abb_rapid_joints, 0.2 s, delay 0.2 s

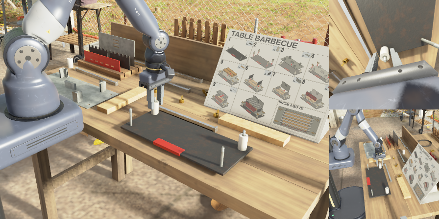R joints 25 42 104 0 34 66, 412 -163 58, 0 0 -100, -100 1 0, 36. Torso joints 533. Base. Camera -414 -871 582, 69 56 -45, 63 -77 2
MoveAbsJ [24.9,42.4,103.5,0.1,34.0,65.7], vmax, fine, tool0;
g_MoveTo 36.4;
Set_torso [532.5];
Set_base [0.0,0.0,0.0];

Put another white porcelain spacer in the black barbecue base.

MoveAbsJ [23.1,35.2,101.6,0.1,43.1,67.6], vmax, fine, tool0;
g_MoveTo 45.4;
